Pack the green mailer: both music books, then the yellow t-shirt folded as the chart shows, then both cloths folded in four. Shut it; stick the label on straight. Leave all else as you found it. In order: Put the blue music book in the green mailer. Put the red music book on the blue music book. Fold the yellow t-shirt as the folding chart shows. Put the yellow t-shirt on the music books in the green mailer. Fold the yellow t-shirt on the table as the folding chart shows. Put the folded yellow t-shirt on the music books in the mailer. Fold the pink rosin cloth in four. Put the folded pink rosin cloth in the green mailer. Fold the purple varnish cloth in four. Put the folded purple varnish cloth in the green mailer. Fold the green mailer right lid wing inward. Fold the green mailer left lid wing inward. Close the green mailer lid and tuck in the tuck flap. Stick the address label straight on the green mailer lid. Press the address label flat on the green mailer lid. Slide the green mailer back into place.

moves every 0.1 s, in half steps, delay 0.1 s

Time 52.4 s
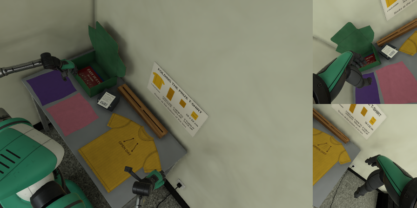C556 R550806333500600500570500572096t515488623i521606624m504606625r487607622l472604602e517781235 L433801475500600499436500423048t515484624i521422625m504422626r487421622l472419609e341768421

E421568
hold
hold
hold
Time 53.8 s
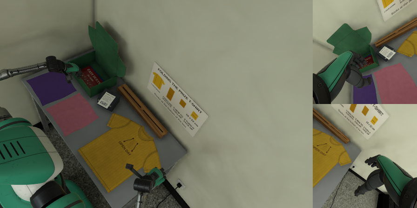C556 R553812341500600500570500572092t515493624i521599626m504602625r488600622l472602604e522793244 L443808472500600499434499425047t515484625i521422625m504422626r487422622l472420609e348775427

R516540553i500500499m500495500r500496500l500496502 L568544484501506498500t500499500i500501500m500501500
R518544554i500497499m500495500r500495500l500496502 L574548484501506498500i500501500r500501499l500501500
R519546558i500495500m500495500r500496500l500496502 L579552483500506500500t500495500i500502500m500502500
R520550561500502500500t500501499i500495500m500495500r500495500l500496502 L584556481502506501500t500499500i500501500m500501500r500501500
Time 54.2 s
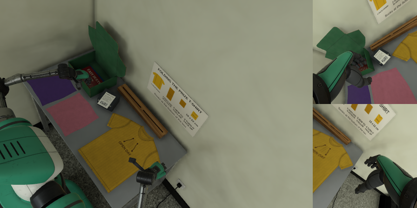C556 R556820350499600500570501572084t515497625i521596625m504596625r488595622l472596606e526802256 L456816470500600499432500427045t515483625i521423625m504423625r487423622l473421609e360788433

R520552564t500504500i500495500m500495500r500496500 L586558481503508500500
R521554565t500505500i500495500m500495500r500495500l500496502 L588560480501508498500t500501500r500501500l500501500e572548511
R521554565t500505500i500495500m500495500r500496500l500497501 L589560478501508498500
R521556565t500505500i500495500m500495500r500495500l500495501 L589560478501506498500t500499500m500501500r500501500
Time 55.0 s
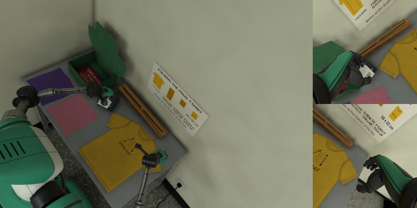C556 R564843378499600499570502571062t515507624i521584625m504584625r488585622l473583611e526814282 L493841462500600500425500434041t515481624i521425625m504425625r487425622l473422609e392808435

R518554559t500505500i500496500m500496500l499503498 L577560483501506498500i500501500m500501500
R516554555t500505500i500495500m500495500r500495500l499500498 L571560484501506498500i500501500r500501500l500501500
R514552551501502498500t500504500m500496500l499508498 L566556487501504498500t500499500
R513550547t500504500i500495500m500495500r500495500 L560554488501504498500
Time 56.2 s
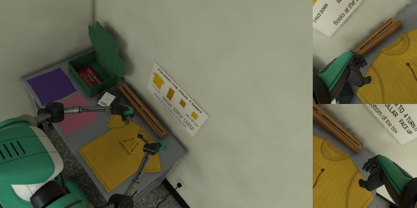C556 R569875404499600500573501568036t515521624i521571625m504573625r488574622l472584610e517818310 L525875455500600500422500437039t515480624i521427625m504426625r488426621l473423609e424816421

R500538518501504498500l500493500 L518536497501496498500
R500532516500504500500l500497499 L515534497501496498500
R500524513 L511524499
R498516509501502498500 L507516498500496500500
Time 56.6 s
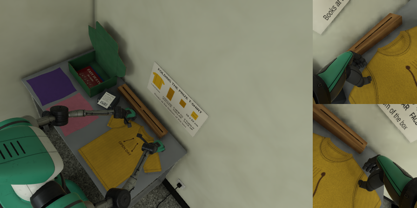C556 R569881408499600500575501566038t515520624i521573625m504574625r488574622l472576609e514818317 L529881455500600500424500435039t515480624i521427625m504426625r488426621l473423609e429816416

R497510503 L504508498
hold
R500500500
hold
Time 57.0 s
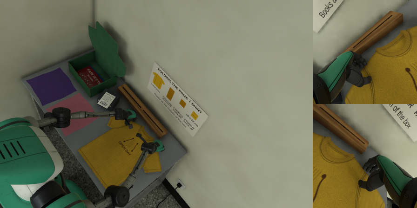C556 R569883409500600500575500566038t515520624i521573625m504574625r488574622l472575609e513818317 L530883455500600500425500434039t515480624i521427625m504426625r488426621l473423609e431816415

hold
hold
hold
L498500499
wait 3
R500500500 L500500500
R500502500 L500504500
R500506500 L501506498
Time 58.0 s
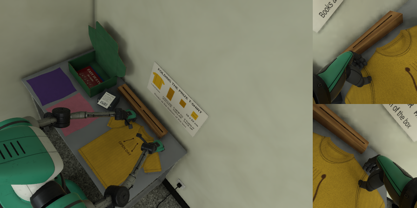C556 R569883409500600500576500566038t515520624i521573625m504574625r488574622l472575609e513818318 L529883455500600500425500434039t515480624i521427625m504426625r488426621l473423609e431816415

R500506500 L500506500
R500506500 L498506499
R500506500 L498508499
R500508500
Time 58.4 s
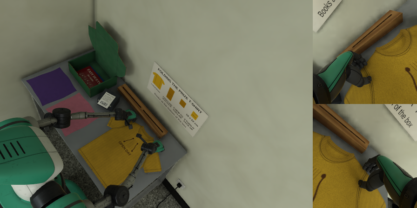C556 R569885409500600500576500566038t515520624i521573625m504574625r488574622l472575609e513818318 L529884455500600500425500434039t515480624i521427625m504426625r488426621l473423609e431816415

R500508500 Lm500501500
R499506502
R499506502
R500508500
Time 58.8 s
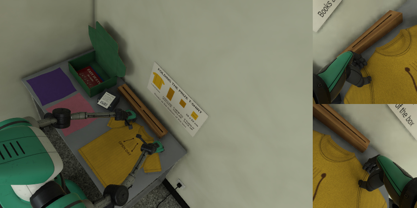C556 R569886409500600500576500566038t515520624i521573625m504574625r488574622l472575609e512818319 L530884455500600500425500434039t515480624i521427625m504427625r488426621l473423609e431816415

R500508500
hold
hold
Rr500496500l500497500 Lt500498500i500501500m500501500r500505500l500505500
Rt501508499i500496500m500498500r500495500l500495500 Lt501492499i500504500m500502500r500506500l500507500
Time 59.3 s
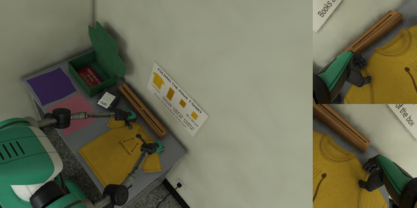C556 R569886409500600500575500566038t515520624i521573625m504573625r488574622l472575609e512818319 L529884455500600500425500434038t515480624i521427625m504427625r488426621l473424609e431816415

Rt501515497i500493499m500496499 L499508502t501486497i500507499m500504499
Rt502519496i500490498m500495499r500497500 Lt502484497i500508499m500504499r500503500
Rt502520494i500489497m500493498r500497500l500497500 L499508502t501485496i500509498m500506499r500503500l500503500
R501508498t501512497i500492498m500495499r500496500l500496500 Lt501491498r500504500l500503500
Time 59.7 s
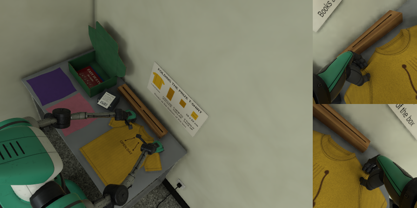C556 R569886409500600501575500566016t516536621i521565624m504569624r488568622l472571609e512818319 L530884455500600500425501434019t516466622i521434624m504431624r488432621l473430609e431816414

Rt500503500i500497500m500497500r500496500l500495500 L498508499t500498500i500503500r500504500l500504500
Rt499495503i500500501m500499501r500496500l500496500 Lt499504502i500500501r500504500l500504500
R500506497t499492503i500502501r500496500l500496500 L497508500t499506502i500498501m500500501r500503500
Rt499492502i500502501m500500501 Lt499506502i500498501r500503500l500503500
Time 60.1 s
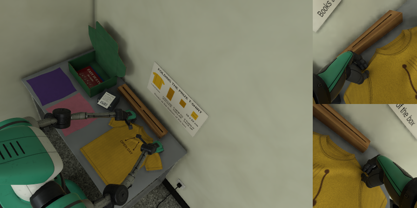C556 R569886409500600501575499566007t516540621i521561623m504565624r488563622l472565609e512818319 L530884455501600500425501434011t516463622i521438624m504435624r488437621l473435609e432816414

Rt499494502r500497500l500497500 Lt500505502
R501510498t499494502i500502501 Lt500504501
Ri500503501r499500500l500500501 L497510500t500504501i500497501
R500510497t500494502i500504501m500501501r500503500l500503500 Lt500505501i500497501m500499501r500497500l500497500
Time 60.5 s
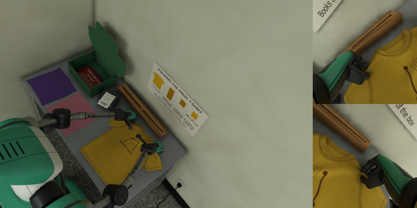C556 R569886409500600501575499566012t515535622i521561624m504564624r488560622l472562609e512818320 L530884455501600500425501434015t515466623i521438624m504435625r488439621l473437609e432816414

R500510497t500493502i500503501r500505500l501505500 Lt500505502m500500501r500495500l500495500
Rt500492503i501503502 Lt500505502r500496500
Rt500495502r500499500l501500500 Lt500503501m500499500r500501500l500501500
R500510497t500504500i500499500m500499500r500496500l500496500 L497510500t500495499i500502500m500502500r500505500l500505500
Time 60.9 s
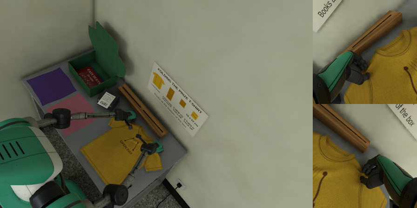C556 R569886409500600501575499566016t515533623i521564625m504565625r488565622l473567609e512818319 L530884455501600500425501434018t515468624i521436625m504435625r488435621l473433609e432816414

R500510497t501512496i500494498m500496499 Lt501488497i500506499m500504499
Rt501514496i499493498m500495499r500497500l500497500 L499510502t501485495i500508498
Rt501515495i500492498m500495499l500498500 Lt502482493i500510497m500505498r500502500l500502500
Rr500498500 Lt501488495m500504499r500502500l500502500
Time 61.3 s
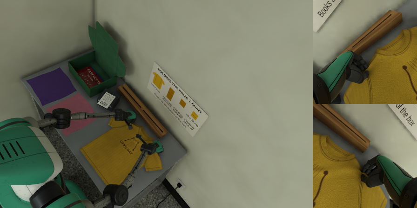C556 R569886409500600501575500566002t516543621i521558624m504561624r488560622l473562609e512818319 L530884455501600500425501434003t516458621i521442624m504439624r488440621l473438609e432817414

Rm500497500r500498500l500498500 Lt501491497i500505499
R501508498t500506498r500498500l500498500 L497508500t501492497
Rt501509496i499494498m500497499r500498500l500498500 Lt501487495i500508498m500503500r500502500l500502500
Rm500497499l500498500 Lt501488495
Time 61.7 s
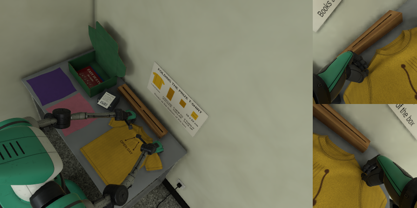C556 R569886409500600501575499566000t516544621i521558624m504559624r488558622l473560609e512818319 L530884455501600500425501434000t516457621i521441624m504442623r488442621l473440609e431817414

Rt502517492i499490496m500495498 L499510502t502480491i499513496m500505499r500502500l500502500
Rt502519491i500489496m500495498 Lm500505498r500502500l500502500
R500510497t503521490i500487496m500494498r500499500 Lt503478489i499515495m500505498
Rt503522489i500486495m500494498 L497510500t503476488i499516494m500505498r500502500l500502500
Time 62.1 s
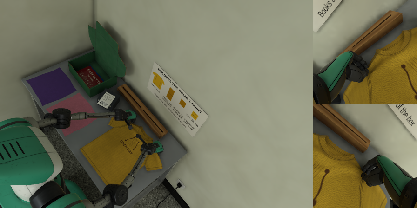C556 R569886409500600501575499566000t516545621i521558624m504558624r488557622l473558609e512818319 L530884455501600500425501434000t516456622i521442624m504444624r488445622l473443609e432816414

R501510498m500493498r500499500l500499500 Lm501506498
R501510498t503523488i499485494m501492497r500498500l500498500 Li499517494r500502500l500502500
Lt503475487
Lm500506497
Li499517493r500501500l500501500
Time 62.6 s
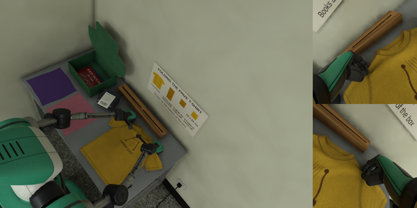C556 R569886409500600501575499566000t516545621i522558624m505558624r488554622l473556609e512818319 L530884455501600501425501434000t517456622i521442625m504445624r488447622l473445609e432816414

Li499518493
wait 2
Lt502474487m500506498
Lr500501500
Ll500501500
Lt502474486i496518493m501507497
Lr500501500
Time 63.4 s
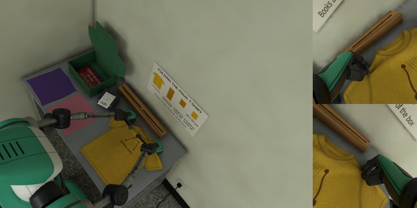C556 R569886409500600501575499566000t516545621i522558624m505558624r488554622l473556609e512818319 L530884455501600500425501434000t517456622i523443625m504446624r488448622l473446609e432816414

R498504499 L497506500t503473486l500501500
R500496497 L493498502502500501500i500519492m500507497
R500484497500500500500t503523488i498484494 L494486500
R498472499501500498500 L496474499501500498500
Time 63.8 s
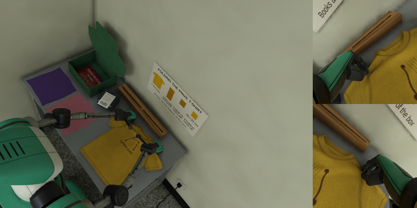C556 R569886408500600501576500566000t516545621i522558624m505557624r488554622l473556609e513819318 L529884455501600501425501434000t517455622i523443626m504446624r488449622l473447609e430817416

R498464496503500497500r500499500l500499500 L497464497503500497500m501508497r500501500l500501500
R497460497503500497500t503524487m500492497 L495460496503500497500
R497458497503500497500i499483493 L495456496503500497500m501508496
R497456497503500497500 L495456496503500497500
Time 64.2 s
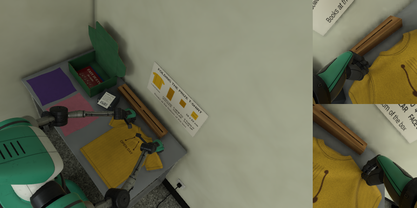C556 R568878408502600502576497565000t516545622i521558625m505557624r488554622l473556609e515819313 L529876454503600503425504434000t518453622i527444625m504446625r488450622l473448609e425817419

R498452496504500495500 L494454498504500495500
R497448497505500494500 L495448496505500494500
R495440496506500492500 L495440496506500492500
R494434495508500491500 L495434496508500491500
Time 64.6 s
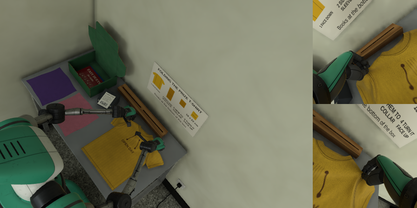C556 R568866408507600506575491565000t515545622i519558625m505556624r488554622l473555609e517820308 L528864453507600507425510435000t518453622i527444625m504446625r488450622l473448609e421816422

R494428495509500489500 L495428496509500489500e476486522
R494426495509500489500 L494426495509500489500
R495424496510500488500e515490476 L494424495510500488500
R495424496510500488500e516488477 L495424496510500488500
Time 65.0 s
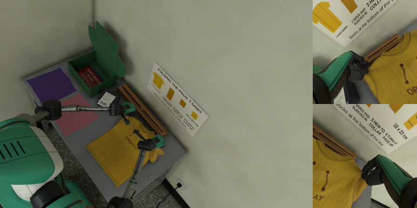C556 R567853407514598512574482564000t515545621i519558625m505556624r488554622l473555609e520819303 L527851453514598513426519435000t518453622i527444625m504446625r488450622l473448609e415814426

R495426496510500488500 L498424496510500488500
R497428497509500489500 L497428497509502489500
R500432497509500489500 L498432499509502489500
R500434500509500489500 L500436500509500489500
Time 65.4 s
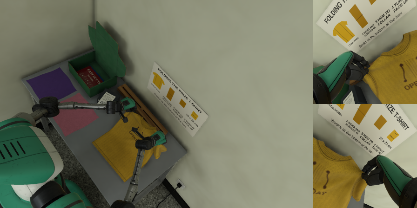C556 R567837406522596519572471562000t515545621i519559625m505557625r488554622l473555609e522817299 L526836452523595520428530438000t518453622i527444625m504446625r488450622l473448609e413812429

R502436501509500489500 L503436500509500489500
R503436503509500489500 L503436503509500489500
R505438504509500489500 L505436504509500489500e499480510
R506438505509500489500 L506438505509500489500
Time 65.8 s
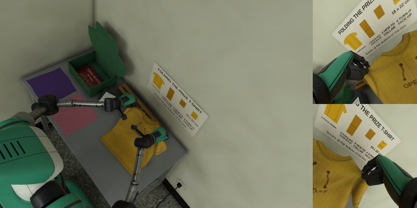C556 R568824407529592526570461560000t515545621i519559625m505557625r488554622l473555609e524815299 L527822453530592526431540440000t518453622i527444625m504446625r488450622l473448609e412809430

R506438505509500489500 L508438506509500489500
R508442506509500489500 L508442506509500489500
R509444508509500489500r500499500 L508444506509500489500
R509446508509500489500e507482504 L509448508509500489500
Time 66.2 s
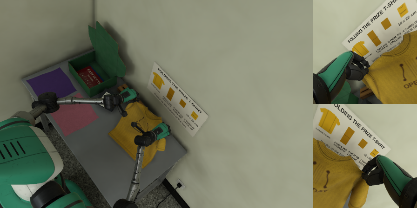C556 R570811409536588532566452557000t515546621i519559625m505557625r488553622l473555609e525812301 L529809454537587532434549443000t518453622i527444625m504446625r488450622l473448609e413806431

R508452506508500491500 L509452508508500491500
R508456506506500492500 L508456506506500492500
R508462506508500494500 L508460506506500492500
R509462508506500492500 L509462508506500492500
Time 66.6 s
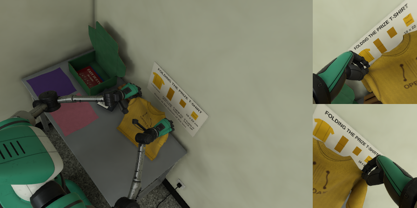C556 R571802410542584536563445555000t515546621i519559625m505557625r488553622l473555609e526809302 L531800456542583536437555446000t518453622i527444625m504446625r488450622l473448609e415804432

R510464506506500492500 L509464508506500492500
R509464508505500494500l500499500 L509464508506500492500
R509466508505500494500 L509466508505500494500
R511466509505500494500 L511468509505500494500
